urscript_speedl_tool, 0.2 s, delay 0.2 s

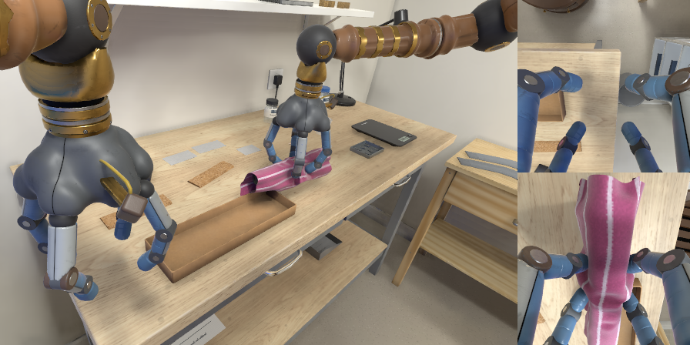R 129 375 685, 0 100 1, -6 1 -100, 55, tips 0 -37 178, 38 5 178, 4 37 178, -36 -4 178. L -166 318 290, 0 100 -1, -2 -1 -100, 79, tips 0 49 179, 49 0 179, 0 -49 179, -50 0 179. Base. Camera 1367, 5 51 86, 99 -10 0

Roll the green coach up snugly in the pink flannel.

speedl(in_tool([-0.066, 0.214, -0.006, 0.02, 0.01, -0.03]), a=5) # right
rq_move(203) # right
set_thumb([0.000, 0.000, 0.000]) # right
set_index([0.000, 0.000, 0.000]) # right
set_middle([0.000, 0.000, 0.000]) # right
set_ring([0.000, 0.000, 0.000]) # right
speedl(in_tool([-0.001, 0.001, 0.000, 0.00, 0.00, 0.00]), a=5) # left
rq_move(152) # left
set_thumb([0.000, 0.000, 0.000]) # left
set_index([0.000, 0.000, 0.000]) # left
set_middle([0.000, 0.000, 0.000]) # left
set_ring([0.000, 0.000, 0.000]) # left
set_base([0.000, 0.000, 0.00])
